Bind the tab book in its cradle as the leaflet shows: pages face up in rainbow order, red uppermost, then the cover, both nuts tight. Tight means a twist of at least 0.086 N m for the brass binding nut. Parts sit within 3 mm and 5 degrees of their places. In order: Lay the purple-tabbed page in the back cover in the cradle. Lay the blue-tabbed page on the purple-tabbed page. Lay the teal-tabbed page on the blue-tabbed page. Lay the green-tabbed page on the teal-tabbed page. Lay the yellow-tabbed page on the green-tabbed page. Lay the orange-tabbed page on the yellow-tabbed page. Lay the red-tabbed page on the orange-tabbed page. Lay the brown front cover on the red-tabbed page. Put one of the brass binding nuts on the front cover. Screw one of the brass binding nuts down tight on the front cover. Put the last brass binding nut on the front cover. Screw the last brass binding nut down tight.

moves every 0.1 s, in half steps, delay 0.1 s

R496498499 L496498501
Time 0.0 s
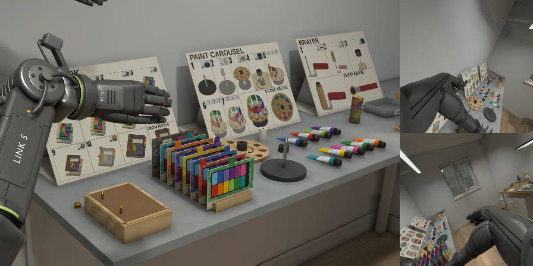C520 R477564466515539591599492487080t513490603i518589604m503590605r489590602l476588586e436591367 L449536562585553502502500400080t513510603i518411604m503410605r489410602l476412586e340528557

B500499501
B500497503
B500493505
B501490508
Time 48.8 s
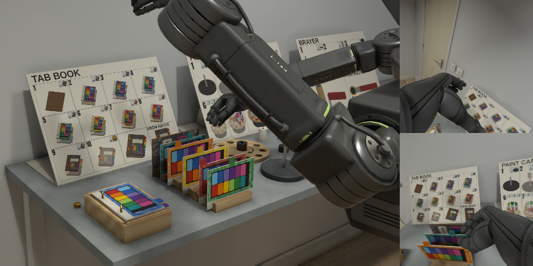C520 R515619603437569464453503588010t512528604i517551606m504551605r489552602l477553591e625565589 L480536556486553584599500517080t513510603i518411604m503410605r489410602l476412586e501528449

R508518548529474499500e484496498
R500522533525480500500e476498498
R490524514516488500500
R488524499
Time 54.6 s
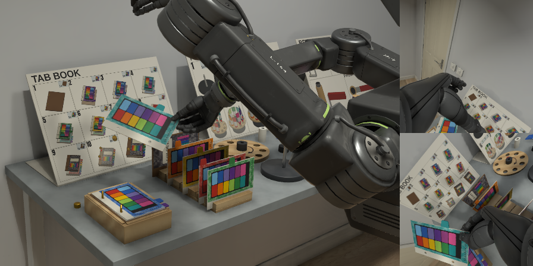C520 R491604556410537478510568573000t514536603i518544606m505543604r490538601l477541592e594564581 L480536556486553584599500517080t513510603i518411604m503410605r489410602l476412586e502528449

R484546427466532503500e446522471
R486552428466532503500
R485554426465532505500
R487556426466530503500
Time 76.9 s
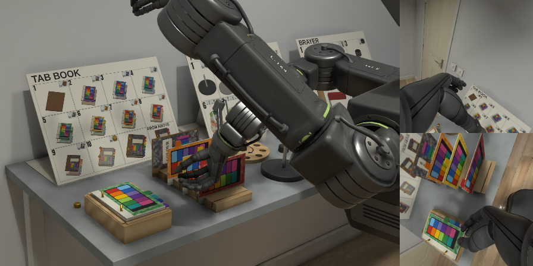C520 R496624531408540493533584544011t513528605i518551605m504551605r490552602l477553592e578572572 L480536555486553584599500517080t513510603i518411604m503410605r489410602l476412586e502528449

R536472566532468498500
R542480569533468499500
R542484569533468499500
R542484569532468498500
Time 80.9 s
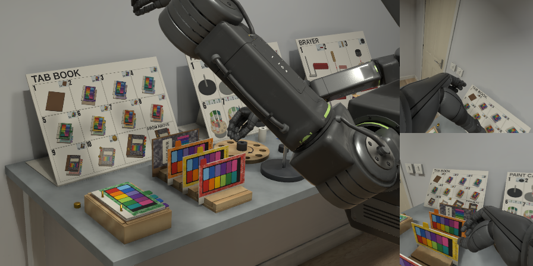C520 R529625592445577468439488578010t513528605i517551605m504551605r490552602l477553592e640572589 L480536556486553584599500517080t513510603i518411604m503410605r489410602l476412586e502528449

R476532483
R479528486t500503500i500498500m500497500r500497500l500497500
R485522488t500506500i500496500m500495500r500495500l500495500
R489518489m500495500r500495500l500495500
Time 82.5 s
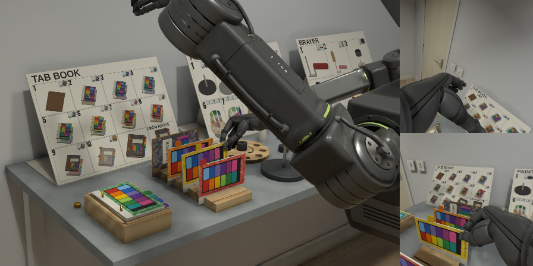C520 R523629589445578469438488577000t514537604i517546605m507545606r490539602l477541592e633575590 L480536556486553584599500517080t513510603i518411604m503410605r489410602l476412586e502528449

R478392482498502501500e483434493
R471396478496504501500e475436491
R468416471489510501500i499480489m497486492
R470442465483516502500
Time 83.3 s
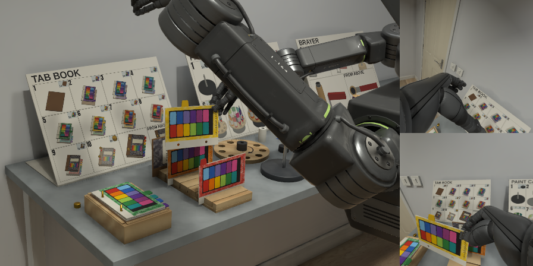C520 R515603581440573466448497585000t514538604i518546605m503544605r490539602l477541592e626561588 L480536556486553584599500517080t513510603i518411604m503410605r489410602l476412586e502528449

R475500452465530505500t504531480m503489494
R475500452466530503500
R475502452466530503500e453502496
R475502452466530503500e450500493
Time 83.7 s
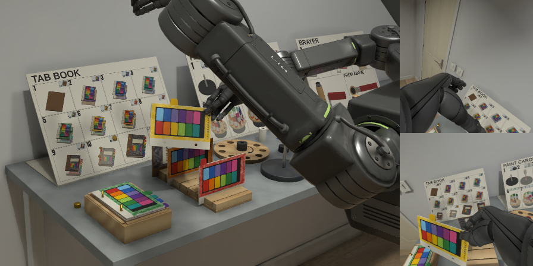C520 R510603572431562464467517593000t514538604i518547605m501544605r490539602l477541592e619563588 L480536556486553584599500517080t513510603i518411604m503410605r489410602l476412586e502528449

R475500452466530503500
R475500452466530503500t503531481i498478488
R475502452466530503500
R475506452466530503500
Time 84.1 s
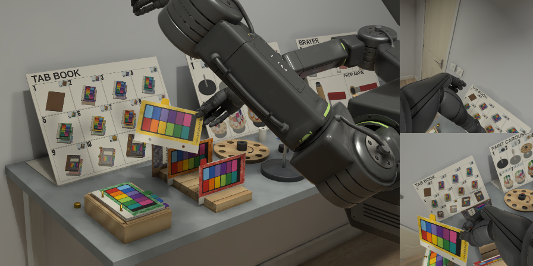C520 R505603565424554465482534592000t514538604i518547605m501544605r490539602l477541592e611563587 L480536556486553584599500517080t513510603i518411604m503410605r489410602l476412586e502527449

R475508452466530503500
R476512450466530503500
R475518448468530504500
R475522448468530504500t502531481m503488493
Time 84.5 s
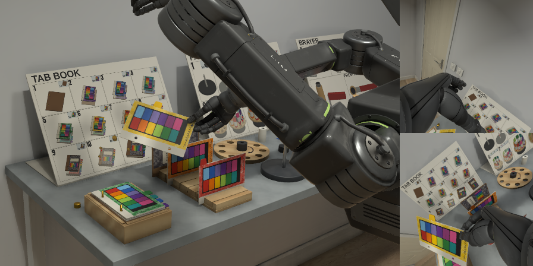C520 R500604556416544470499555583000t514538604i518546605m501544605r490539602l477541592e601565584 L480536556486553584599500517080t513510603i518411604m503410605r489410602l476412586e502527449

R475528448466530503500
R475532448466530503500e445530475
R473538447466530503500e447530474
R473542445466530503500m498489494
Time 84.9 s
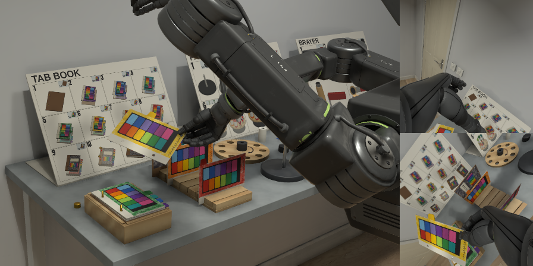C520 R494609547410537478513571569000t515538604i518546605m506544605r490539602l477541592e591570581 L480536556486553584599500517080t513510603i518411604m503410605r489410602l476412586e502527449

R473546445466530503500
R473548445466530503500
R473548447468530504500
R474550450468528504500
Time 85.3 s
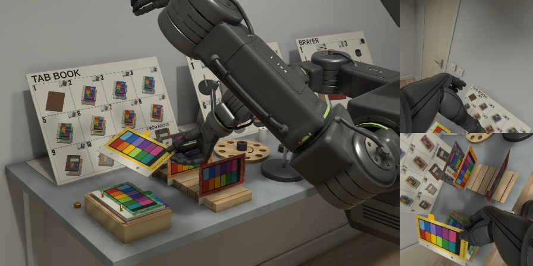C520 R489617538406532488522584549000t514538604i518546605m504545605r490539602l477541592e582577575 L480536556486553584599500517080t513510603i518411604m503410605r489410602l476412586e502528449

R478552457470526504500
R486554467474522504500
R493552480479518503500t501530481m500488493
R499548489485514502500
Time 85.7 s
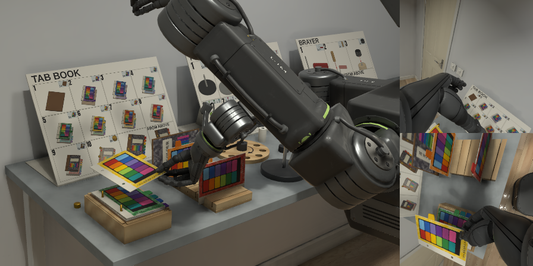C520 R484627530404528499527592528000t514538604i518546605m504545605r490539602l477541592e576587569 L480536556486553584599500517080t513510603i518411604m503410605r489410602l476412586e502528449

R501534496491510502500
R502520499496504501500
R504508501
R504502501498500499500
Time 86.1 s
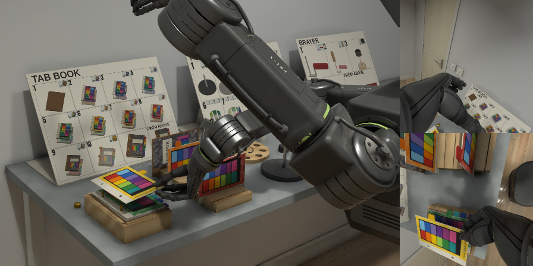C520 R484633529404528503528594520000t514538604i518546605m502544605r490539602l477541592e575592567 L480536556486553584599500517080t513510603i518411604m503410605r489410602l476412586e502528449

hold
R502498499
Rt501530482i498477488m502487493
hold
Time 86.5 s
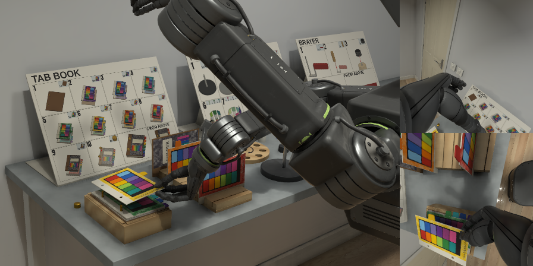C520 R484634530404528503528594519000t514538604i518546605m502544605r490539602l477541592e575592567 L480536556486553584599500517080t513510603i518411604m503410605r489410602l476412586e502528449

hold
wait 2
R504498501
hold
hold
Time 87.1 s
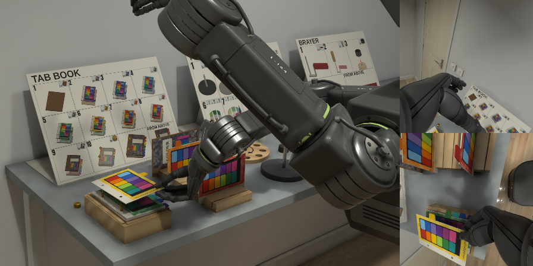C520 R484634529404528503528594519000t514538604i517546605m505544606r490539602l477541592e575592567 L480536556486553584599500517080t513510603i518411604m503410605r489410602l476412586e502528449

hold
R502506499508500502500
R503512497514498502500
R503514497514498502500
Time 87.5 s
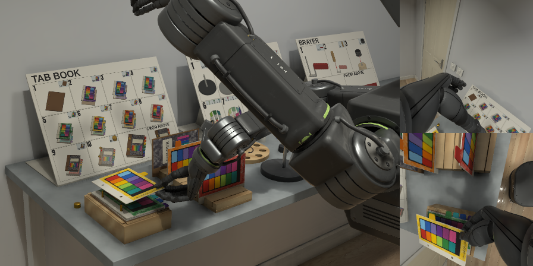C520 R484635530404527504528594521000t514538604i517546605m505544606r490539602l477541592e575592567 L480536556486553584599500517080t513510603i518411604m503410605r489410602l476412586e502528449

R503508497
hold
R502500499502500501500
hold
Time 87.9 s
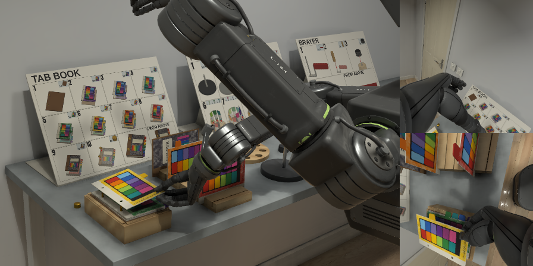C520 R484636529404527504527593526000t514538604i517546605m505544606r490539602l477541592e574593566 L480536556486553584599500517080t513510603i518411604m503410605r489410602l476412586e502528449

hold
Rt500529483i499477487m499488493
hold
hold
R504502501
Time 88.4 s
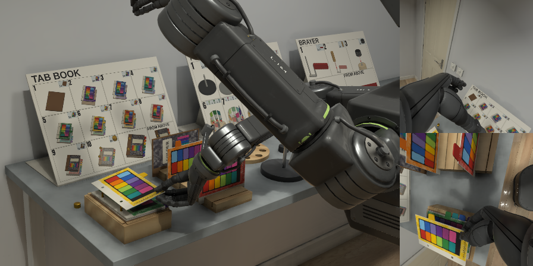C520 R484636529404527504527593526000t514537604i517546605m505544606r490539602l477541592e574593566 L480536556486553584599500517080t513510603i518411604m503410605r489410602l476412586e502528449

R504504499498498499500
R504508499
R502508499
R502508501502500499500
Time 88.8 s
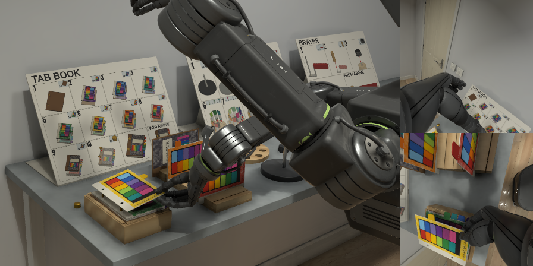C520 R484637529404527503527593526000t513537604i517546605m505544606r490539602l477541592e575593566 L480536556486553584599500517080t513510603i518411604m503410605r489410602l476412586e502528449

R502506501503500497500
R501504498506500493500
R501500498506500491500
R501498496506500491500e486480490
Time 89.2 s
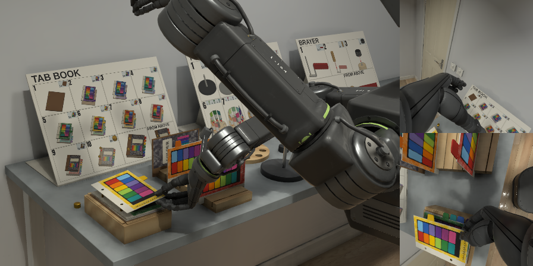C520 R484639529405530504530591528000t513537604i517546605m505544606r490539602l477541592e574594566 L480536556486553584599500517080t513510603i518411604m503410605r489410602l476412586e502528449

Re487476493
hold
Re494480498
hold
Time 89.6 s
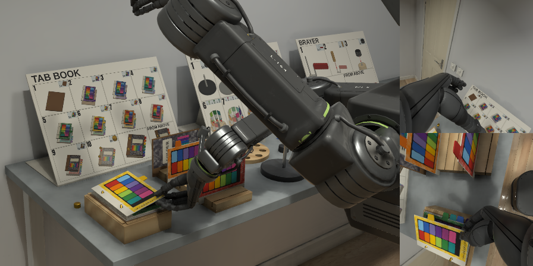C520 R484639529406532505532590530000t513537604i517546605m505544606r490539602l477541592e572590565 L480536556486553584599500517080t513510603i518411604m503410605r489410602l476412586e502527449

hold
R502498501
hold
hold
Rt500516493i499488495m499493497
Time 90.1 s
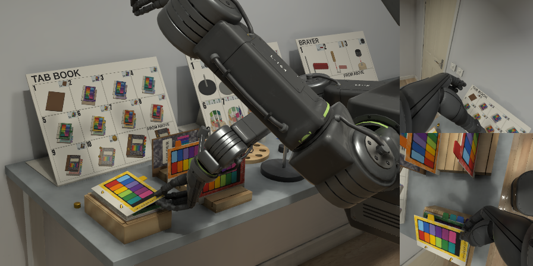C520 R484639529406533505532590530000t513537604i517546605m505544606r490539602l477541592e572588564 L480536556486553584599500517080t513510603i518411604m503410605r489410602l476412586e502527449

Rt501500500i500499500m500499500
Rt500499500i500501500m500501500r500501500l500501500
Rt500499500i501501500m501502500r500502500l500502500
Rt499499499i500502499m501502499r500503500l500503500
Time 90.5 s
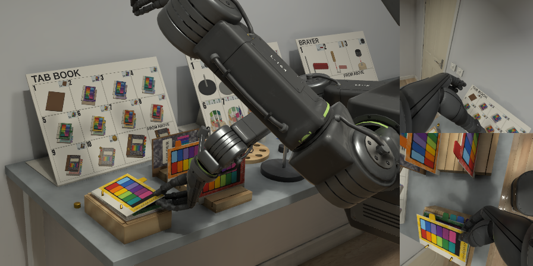C520 R484639529406533505532590530000t514535605i517548606m505545606r490540602l477542592e572588564 L480536556486553584599500517080t513510603i518411604m503410605r489410602l476412586e502527449

Rt499498499i500502499m501503499r500504500l500504500
Rt499497500i500504500m500503500r500504500l500504500
Rt500497500i500503500m500503500
R508500500i500501500m500503501
